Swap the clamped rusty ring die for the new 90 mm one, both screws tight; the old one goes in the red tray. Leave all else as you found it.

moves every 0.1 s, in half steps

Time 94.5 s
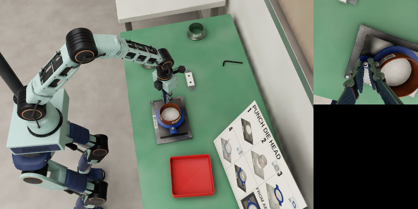C558 R483844474499600499568500427011e420720448

R502500498500476500500
R502500498500446500500
R500500498500418500500
R500500498500392502500
R500500500502384502500
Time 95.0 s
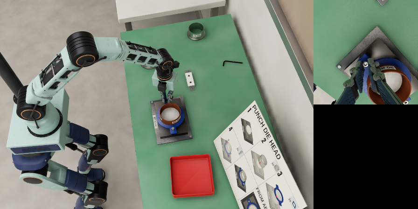C558 R483844473499600498597500477011e422720444

R500500502502382502500e512510457
R498500502502384502500
R498500500500384502500
R496500499500382502500
R496500499500382502500e513518459
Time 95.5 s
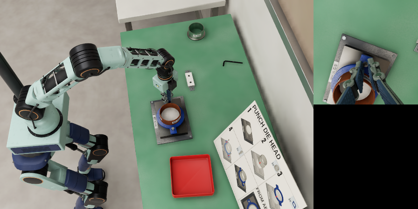C558 R484844474500600499562501578011e424723434

R495500497500384502500
R497500496500382502500
R497500496500382502500
R499500494500382502500e515526461
R499500496500382502500
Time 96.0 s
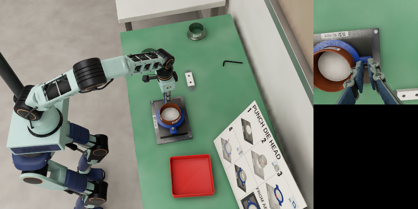C558 R483844474500600499456500590011e428729423

R499500496500384502500
R499500496500382500500e512528465
R502500498500382500500
R500500500500382502500
R500500502502384502500e511530470
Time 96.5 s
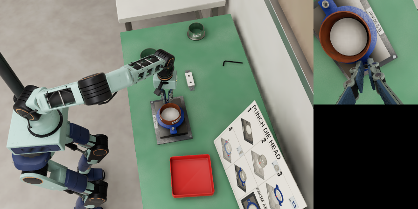C558 R483844473499600499400499501011e431736415

R498502500502382502500
R496502501500380502500
R494502501500384502500e510532476
R494502499500388502500
R493502497500408502500
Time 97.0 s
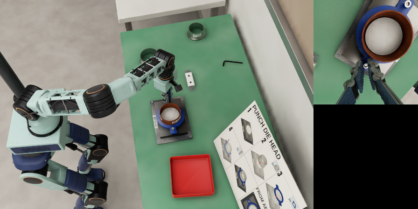C558 R484844474500600499454499411011e433744408

R493500497500432502500e504520487
R495498495500464502500
R497496494498488502500
hold
hold
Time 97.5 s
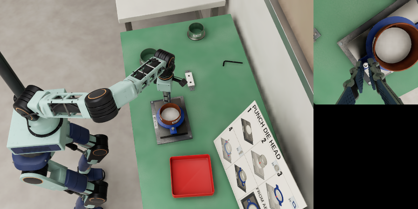C558 R484844474500600500485499401012e434747407

R497498496500500500510
R498504500500506500506
R500504500500526500500
R500500502500548500500
R498500502498578500500e496482513
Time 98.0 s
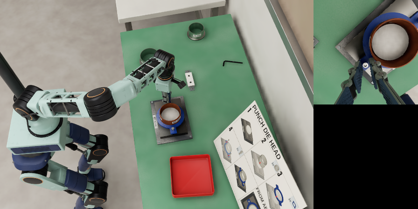C558 R483844474500600500466500406018e433745407

R500500500498600500500
R500500500500608500500
R500500500500612500500e492472520
R500500500500612500500
R500500500500610500500
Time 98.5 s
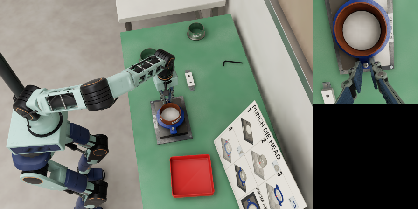C558 R483844474499600500405499469018e432738413

R498498500498612500500e491474526
R500500500498612500500
R500500500500610500500
R500498500500610498500e489476527
R500500500500612500500
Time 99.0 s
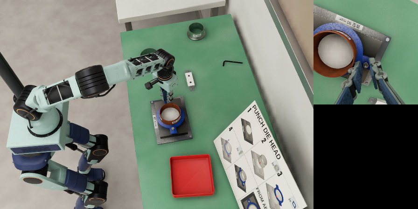C558 R483844474500600499435500576018e429730421

R500500500500612500500
R500498500498610500500
R498500500498612500500
R500502498500610500500e491484528
R502500498500608498500
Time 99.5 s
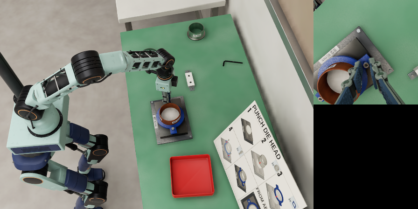C558 R483844474499600500535501594018e426725430

R500500498500588500500
R498498502500562500489
R500500500500532500500
R500500500500512500500
hold
